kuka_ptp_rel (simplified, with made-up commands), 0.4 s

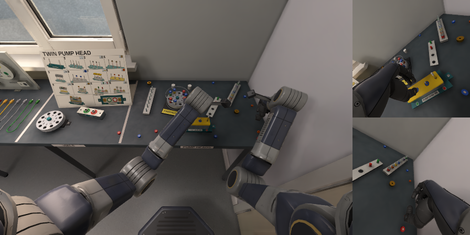R joints 6 32 21 93 -8 -87 -6, 538 -377 105, -1 1 -100, 92 -40 -2, 11, tips 18 28 106, 17 65 108, 7 43 74, -10 40 66, -21 39 60. L joints -31 42 -13 74 -15 -87 39, 542 -88 100, -1 0 -100, -100 2 1, 12, tips 15 -34 124, 24 -61 126, 6 -61 126, -10 -40 65, -21 -39 59. Torso joints 581. Base. Head 0 52. Camera 110 -2 635, 61 0 -79, 0 -100 0

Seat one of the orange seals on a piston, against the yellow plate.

R: PTP_REL {A1 -0.16, A2 -0.22, A3 0.14, A4 -0.19, A5 -0.95, A6 0.19, A7 1.63}
L: PTP_REL {A1 0.41, A2 0.07, A3 0.17, A4 0.99, A5 0.33, A6 -0.82, A7 -1.01}
L: GRIP(13.7)
